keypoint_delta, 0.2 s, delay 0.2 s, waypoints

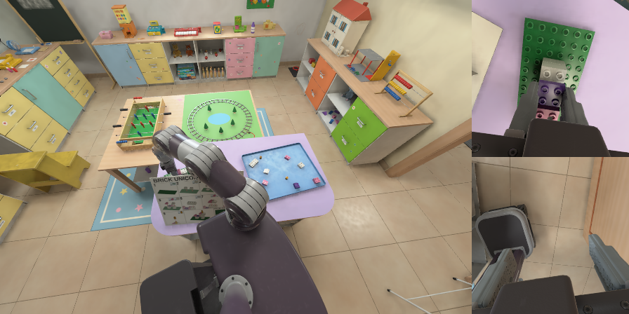R 529 643 -302, 0 100 0, 42 0 -91, 94. L -364 831 451, -2 100 -1, -41 0 91, 31. Base. Head 65 56. Camera 1675, 0 83 56, 100 0 0

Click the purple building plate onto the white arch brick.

R500501499 L502514498513500472487500528 B500500500 E498500
